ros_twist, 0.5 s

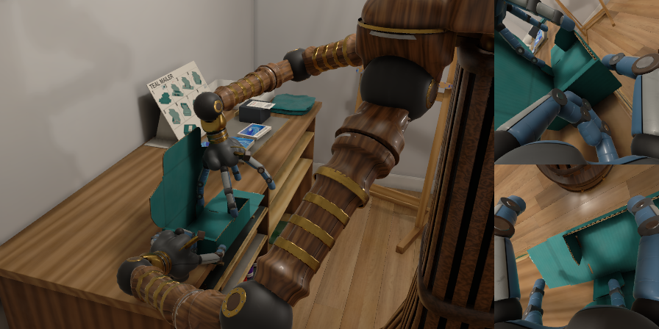R 528 -96 94, -24 -9 -97, 91 31 -26, 195, tips 0 -110 179, 110 0 179, 0 111 179, -110 0 179. L 553 117 44, -5 -95 -31, -100 5 0, 154, tips 0 67 181, -28 0 107, 0 -107 176, 15 0 138. Base. Camera 41 1087 803, 32 -84 -43, -94 -35 0

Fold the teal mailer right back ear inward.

right_twist: {linear: {x: -0.033, y: -0.008, z: 0.086}, angular: {x: 0.03, y: -0.02, z: 0.04}}
right_gripper: {position: 0.179}
right_thumb: {thumb_x: 0.000, thumb_y: 0.025, thumb_z: 0.000}
right_index: {index_x: -0.022, index_y: 0.000, index_z: -0.001}
right_middle: {middle_x: 0.000, middle_y: -0.031, middle_z: 0.002}
right_ring: {ring_x: 0.023, ring_y: 0.000, ring_z: -0.001}
left_twist: {linear: {x: 0.000, y: 0.000, z: 0.000}, angular: {x: 0.00, y: 0.00, z: 0.00}}
left_gripper: {position: 0.140}
left_thumb: {thumb_x: 0.000, thumb_y: 0.000, thumb_z: 0.000}
left_index: {index_x: 0.000, index_y: 0.000, index_z: 0.000}
left_middle: {middle_x: 0.000, middle_y: 0.000, middle_z: 0.000}
left_ring: {ring_x: 0.000, ring_y: 0.000, ring_z: 0.000}
cmd_vel: {linear: {x: 0.000, y: 0.000}, angular: {z: 0.000}}
